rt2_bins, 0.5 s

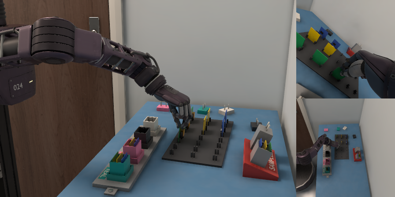R 604 22 56, 14 -1 -99, 99 -3 14, 0, tips 12 33 106, 20 45 106, 5 45 107, -9 34 55, -18 32 50. Base. Camera 772 -839 400, -28 91 -29, 96 29 -2

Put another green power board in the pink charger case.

0 101 91 174 129 123 131 255 134 157 105 125 113 117 126 114 117 128 128 126 129 128 125 128 128 128
